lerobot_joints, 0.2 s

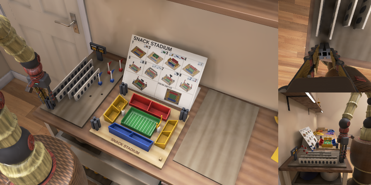R joints -39 1 42 110 0 27 22, 355 260 82, 0 0 -100, 30 -96 0, 31. Torso joints 280. Base. Camera -91 -569 1085, 55 34 -76, 51 -86 -1
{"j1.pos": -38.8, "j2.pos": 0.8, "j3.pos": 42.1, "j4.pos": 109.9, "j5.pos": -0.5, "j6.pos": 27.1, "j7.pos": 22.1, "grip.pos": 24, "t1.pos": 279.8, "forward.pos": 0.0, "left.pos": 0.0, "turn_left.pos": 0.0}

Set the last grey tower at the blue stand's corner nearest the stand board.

{"j1.pos": -38.6, "j2.pos": -0.3, "j3.pos": 41.5, "j4.pos": 110.5, "j5.pos": -0.4, "j6.pos": 28.1, "j7.pos": 21.8, "grip.pos": 0, "t1.pos": 279.8, "forward.pos": 0.0, "left.pos": 0.0, "turn_left.pos": 0.0}
